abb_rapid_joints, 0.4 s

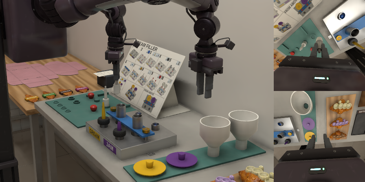R joints 122 60 -133 100 -72 13 126, 474 -360 1145, 0 0 -100, 1 -100 0, 28. L joints 95 45 -117 100 -66 -1 -75, 469 227 1040, 0 0 -100, -63 -78 0, 13. Torso joints 931. Base. Camera -366 -1400 1613, 47 82 -33, 87 -50 -1
T_ROB_R: MoveAbsJ [122.1,59.8,-133.2,100.0,-72.4,12.5,125.7], vmax, fine, tool0;
T_ROB_R: g_MoveTo 27.6;
T_ROB_L: MoveAbsJ [94.8,45.2,-117.2,99.5,-65.8,-0.7,-75.4], vmax, fine, tool0;
T_ROB_L: g_MoveTo 12.6;
Set_torso [931.0];
Set_base [0.0,0.0,0.0];

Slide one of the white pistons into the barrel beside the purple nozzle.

T_ROB_L: MoveAbsJ [93.9,34.3,-111.5,102.8,-70.4,-1.2,-61.0], vmax, fine, tool0;
T_ROB_L: g_MoveTo 0.0;
Set_base [0.0,-0.1,0.0];
